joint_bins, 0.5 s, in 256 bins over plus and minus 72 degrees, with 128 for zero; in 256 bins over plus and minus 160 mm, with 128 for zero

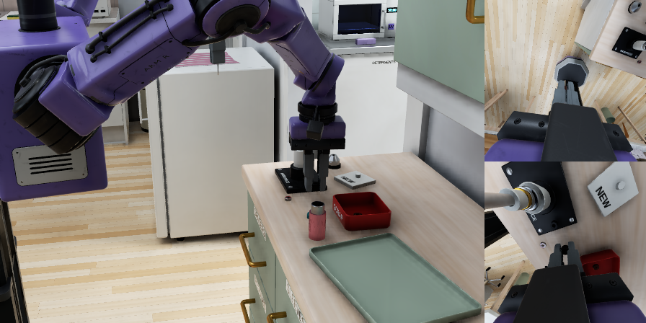R joints 132 28 38 103 -36 -69 -8, 500 -162 36, 0 0 -100, 96 -27 0, 14. L joints 152 41 53 114 -15 -101 87, 403 157 217, 0 0 -100, 0 -100 0, 5. Torso joints 777. Base. Camera 90 -1077 467, 26 89 -36, 96 -29 -2

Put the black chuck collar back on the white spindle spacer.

140 123 137 119 151 105 133 1 128 128 128 128 128 128 128 0 127 128 128 128
